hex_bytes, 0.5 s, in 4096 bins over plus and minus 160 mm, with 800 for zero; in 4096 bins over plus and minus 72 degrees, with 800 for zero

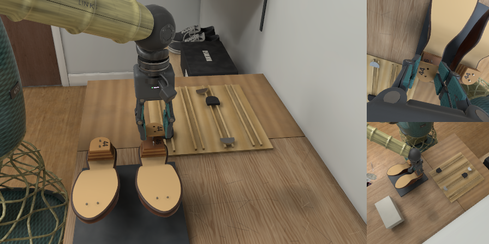R -51 483 663, 0 100 -1, -98 0 -18, 43. Base. Camera 655, 2 58 82, 100 -3 0

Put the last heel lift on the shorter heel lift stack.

89884085D80A7F182FB52800800800
